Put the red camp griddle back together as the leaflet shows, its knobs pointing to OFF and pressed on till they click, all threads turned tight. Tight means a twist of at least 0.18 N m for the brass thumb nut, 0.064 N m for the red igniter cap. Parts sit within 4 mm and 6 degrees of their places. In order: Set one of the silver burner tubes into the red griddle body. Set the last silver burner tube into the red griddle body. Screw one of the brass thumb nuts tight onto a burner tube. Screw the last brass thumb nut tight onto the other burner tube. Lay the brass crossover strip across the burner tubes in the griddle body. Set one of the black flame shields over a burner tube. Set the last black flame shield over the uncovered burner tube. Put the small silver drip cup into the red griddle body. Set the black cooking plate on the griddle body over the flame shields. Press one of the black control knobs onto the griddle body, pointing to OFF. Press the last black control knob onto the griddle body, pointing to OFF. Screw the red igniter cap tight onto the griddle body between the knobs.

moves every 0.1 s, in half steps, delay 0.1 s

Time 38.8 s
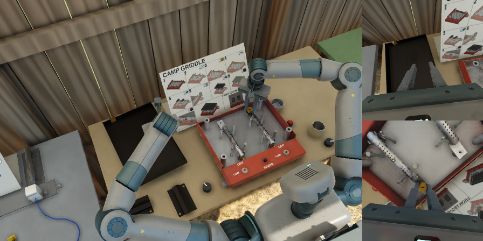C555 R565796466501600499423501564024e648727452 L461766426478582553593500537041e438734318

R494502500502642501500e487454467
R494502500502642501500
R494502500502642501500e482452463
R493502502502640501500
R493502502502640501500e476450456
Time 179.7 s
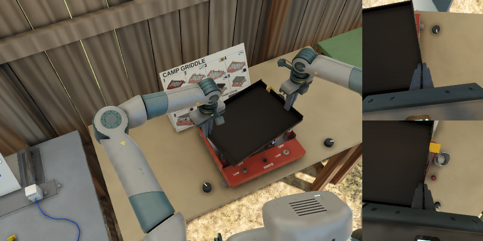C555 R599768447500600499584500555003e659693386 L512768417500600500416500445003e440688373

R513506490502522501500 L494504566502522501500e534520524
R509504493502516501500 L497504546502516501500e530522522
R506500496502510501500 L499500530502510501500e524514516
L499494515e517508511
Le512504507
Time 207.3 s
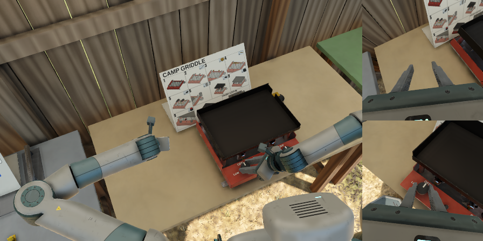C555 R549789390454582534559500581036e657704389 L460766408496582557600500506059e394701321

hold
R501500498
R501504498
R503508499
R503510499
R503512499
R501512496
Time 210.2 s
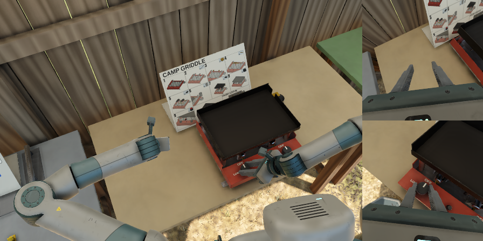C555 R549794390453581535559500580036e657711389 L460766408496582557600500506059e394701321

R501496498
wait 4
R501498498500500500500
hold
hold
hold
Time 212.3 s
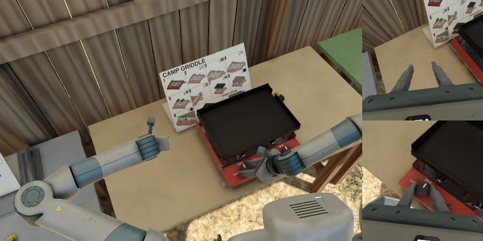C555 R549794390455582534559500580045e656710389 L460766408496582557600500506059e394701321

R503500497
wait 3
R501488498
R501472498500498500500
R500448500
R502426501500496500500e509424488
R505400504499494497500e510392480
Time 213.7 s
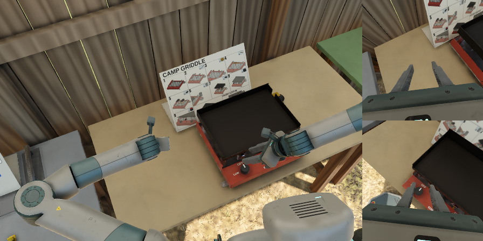C555 R552765393456586527552499586045e662677379 L460766408497582557600500506059e394701321

R553388546492472486500
R562400556492470486500
R571416566493470484500
R580432576493468484500
R586450583493468484500e516516498
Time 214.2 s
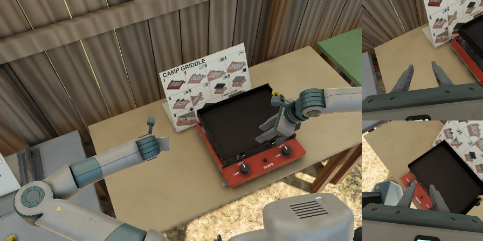C555 R563744405461591514534500594045e671670370 L460766408497582557600500506059e394701321

R590468588496468483503
R593486592498470484500
R594506594498470482500
R594524594498470482500
R592540594498470482500
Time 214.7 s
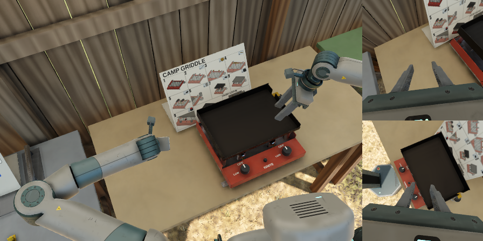C555 R582740425469595503512500599048e671676373 L460766408496582557600500506059e394701321

R588558588501470481500
R583572584503472482500e468538537
R576586575503470482500
R571598570503470482503
R562608561505470482500
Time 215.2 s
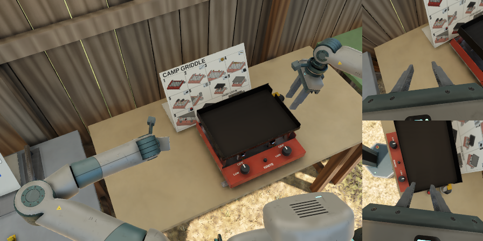C555 R599753443480598497491501600048e666685380 L461766408496582557600500506059e394701321

R556618554505470481500
R547624544507472481500
R539628537506472483500e466558532
R532630529506474485500e467562530
R526630523505478487500
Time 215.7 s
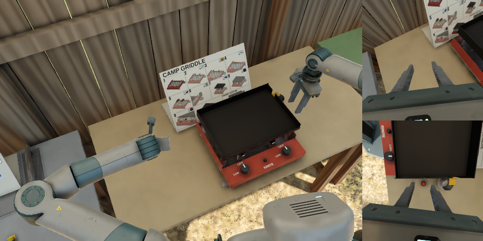C555 R609778453493600497470500596051e661697386 L461766408496582557600500506059e394701321

R518618515504482489500
R513602510505488493500
R509574505504492495500
R506552500503494497500
R504528500
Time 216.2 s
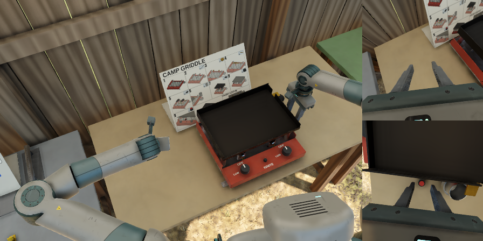C555 R612800457499600499460501592051e657707389 L461766408496582557600500506059e394701321

hold
R501502498
hold
hold
hold
R502506494
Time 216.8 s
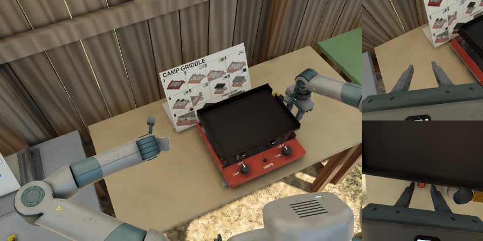C555 R612803457500600500459500591051e657708389 L460766408496582557600500506059e394701321

R503518493500502500491
R504532491
R504538491500502500494
R505534493
R501526496
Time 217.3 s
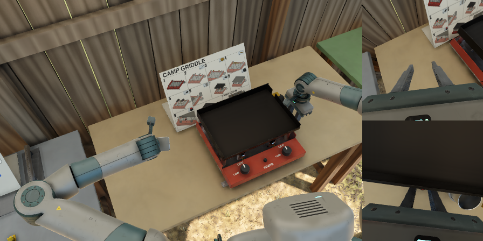C555 R612808455500600500460500592036e657711389 L460766408496582557600500506059e394701321

R501516496
hold
hold
R501498498502500501487
hold
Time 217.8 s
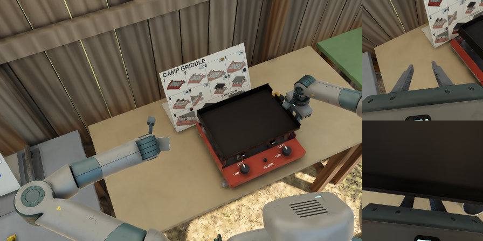C555 R612811455500600500460500592027e657713389 L460766408496582557600500506059e394701321

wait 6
R501496498
hold
hold
R501498498498498499523
hold
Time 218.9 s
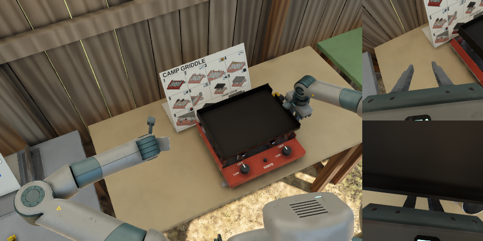C555 R612810455500600500460500592027e658712389 L460766408496582557600500506059e394701321

R501492496
R503482497
R503468497
R503460499
R501460498
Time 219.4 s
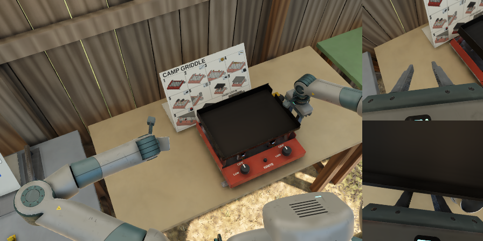C555 R613807455500600500459500591050e658710389 L460766408496582557600500506059e394701321

R501466498
hold
hold
R501496498
hold
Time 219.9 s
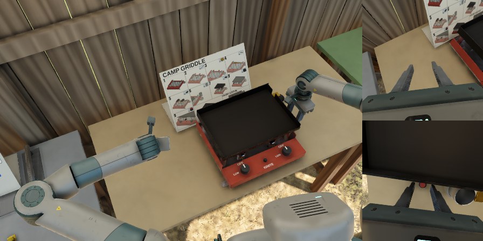C555 R613803456500600500459501591050e658708388 L460766408496582557600500506059e394701321

hold
R501496496500506500500e492496503
R501494496500512500500
R501494496500524500500
R500494496502534501500
R500496496502540501500
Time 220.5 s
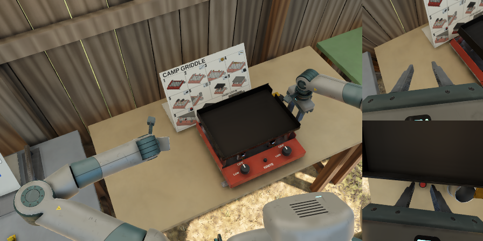C555 R613802455500600499467501594050e658707389 L460766408496582557600500506059e394701321

R501498496502542501500
R501502496500536500500
R501504496500526500500
R501504498500516500500
hold
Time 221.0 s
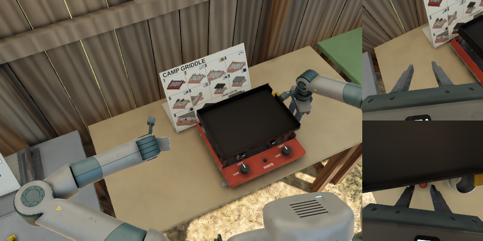C555 R612803455500600500493500600050e658707388 L460766408496582557600500506059e394701321

hold
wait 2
R501508496
R501518496500498500492
R503530497
R503536499500498500494
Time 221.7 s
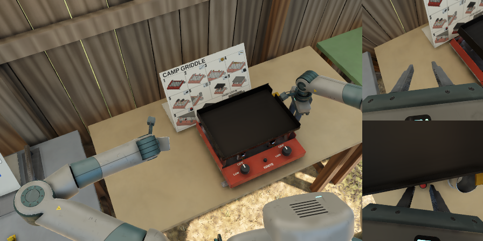C555 R612804455500600500493500600042e658708389 L460766408496582557600500506059e394701321

R501534498
R501526498
R501514498
hold
hold
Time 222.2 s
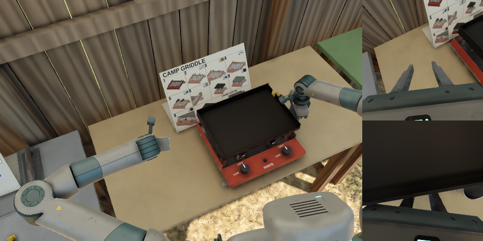C555 R613810455500600500493500600036e657711389 L460766408496582557600500506059e394701321

R501500496502500501486
hold
hold
R501498498
hold
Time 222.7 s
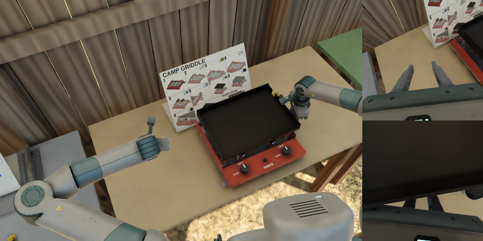C555 R613811455500600501493499600027e658711389 L460766408496582557600500506059e394701321

hold
R501500498497502501523
R501498498
R501492498
R502482501
R503468499
R503460499
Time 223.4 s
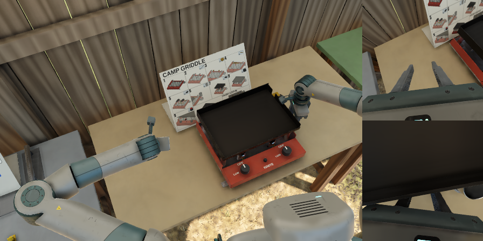C555 R612809455500600499494501600050e658711389 L460766408496582557600500506059e394701321

R501460498
R501466498e496480500
hold
hold
R501494498
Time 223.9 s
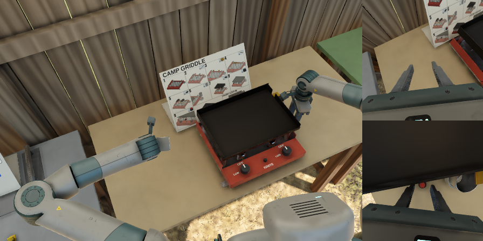C555 R613803455500600499494501600050e658707389 L460766408496582557600500506059e394701321

hold
hold
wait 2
R501496496
R502496494503500499500
hold
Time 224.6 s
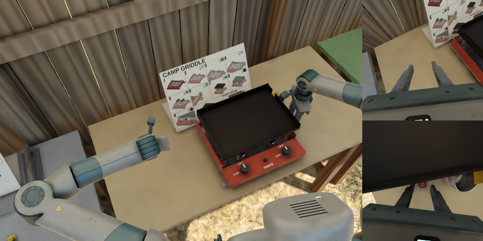C555 R613803455500600499494501600050e658706388 L460766408496582557600500506059e394701321

R502500494
hold
hold
hold
hold
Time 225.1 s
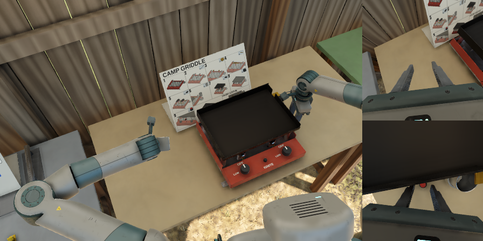C555 R613803455500600500494500600050e659706388 L460766408496582557600500506059e394701321

R501508498
R501520498500500500492
R501532498
R501538498500500500495
R501534498
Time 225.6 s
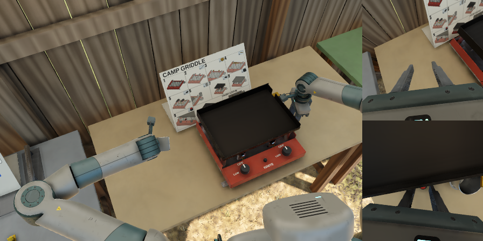C555 R613806455500600500494500600036e658708389 L460766408496582557600500506059e394701321

R501528496
hold
hold
hold
R501498498500500500486
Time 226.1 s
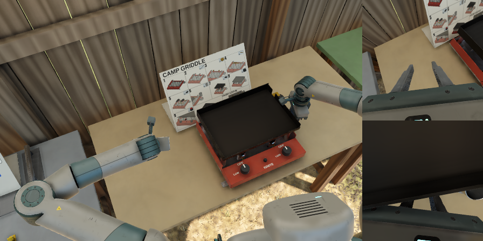C555 R613811455500600500494500600036e658711389 L461766408496582557600500506059e394701321

hold
hold
hold
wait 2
R503498499500500500523
R503496499
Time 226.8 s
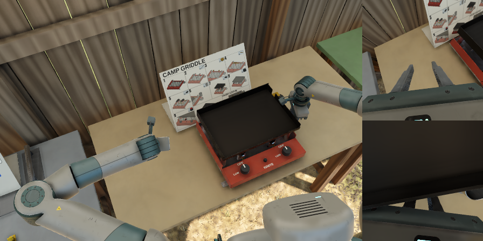C555 R613811455500600500494500600027e658711389 L460766408496582557600500506059e394701321

R503490499
R501482498
R501470498
R501460496
R501460496
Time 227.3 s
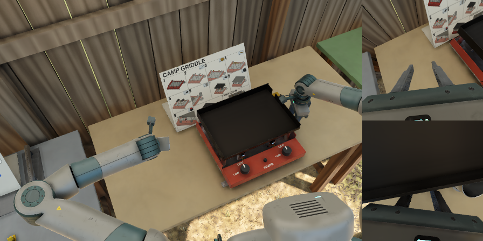C555 R613808455500600500494500600050e658710389 L460766408496582557600500506059e394701321

R501466496
hold
hold
R501496498
hold
hold
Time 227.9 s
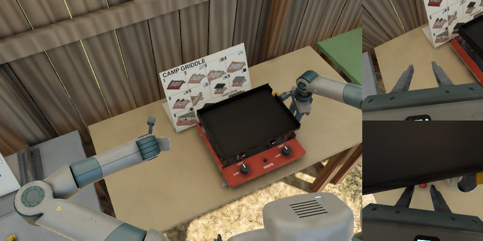C555 R613803455500600500494500600050e659707388 L460766408496582557600500506059e394701321

R501496498
R501494496
hold
R501496496499498502500
hold
R501500496
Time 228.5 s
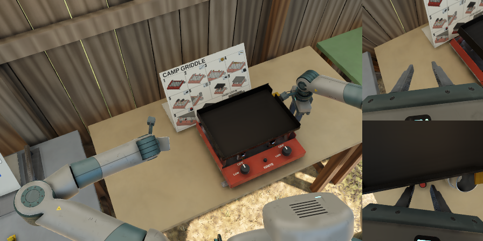C555 R613802454500600500493500600050e659707388 L460766408496582557600500506059e394701321

hold
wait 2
R501508498
R501520498503502499493
R501532498
R501538498503502499493
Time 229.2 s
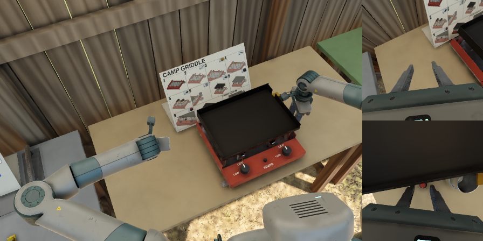C555 R613804454500600500493500600043e659708388 L460766408496582557600500506059e394701321

R501536498
R501528498500500500500
R501516498
hold
hold
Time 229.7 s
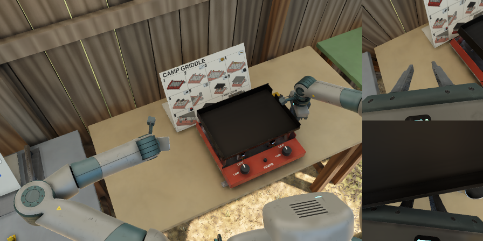C555 R613810454500600500494500600036e658711389 L460766408496582557600500506059e394701321

R501498498500500500487
hold
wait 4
R501498496500500500523
R501496496
R503490497
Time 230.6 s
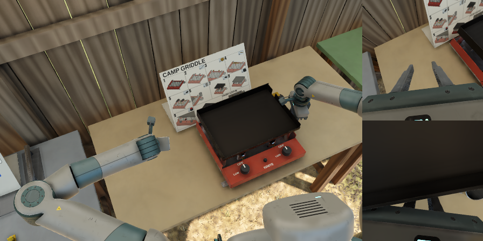C555 R613811454500600500494500600027e658711389 L460766408496582557600500506059e394701321

R503482497
R501468496e497482501
R501460498e498478499
R501460498e498478499
R501468496e497488501
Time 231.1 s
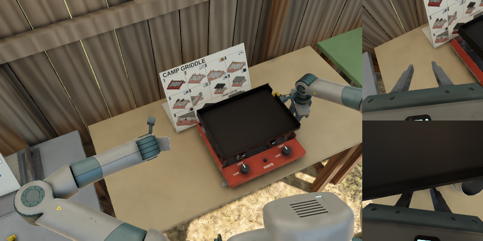C555 R613805454500600500494500600050e659708388 L460766408496582557600500506059e394701321

R501478496e497494501
Re497500501
hold
hold
hold
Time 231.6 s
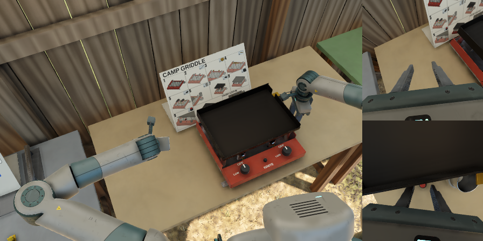C555 R613803454500600500494500600050e659706388 L460766408496582557600500506059e394701321

hold
hold
R503496499
hold
hold
R501498496
R501500496
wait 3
R501508498
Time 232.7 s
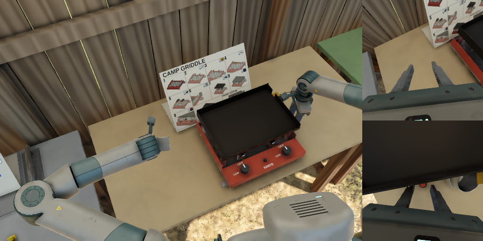C555 R613803454500600500494500600050e659706388 L460766408496582557600500506059e394701321

R501520498499500502492
R499532497
R501538498499498502486
R501534498
R501526496
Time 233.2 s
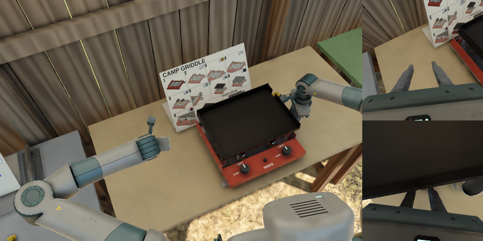C555 R613809454499600499493501600036e659710388 L460766408496582557600500506059e394701321

R501514498
hold
hold
R501498498500500500487
hold
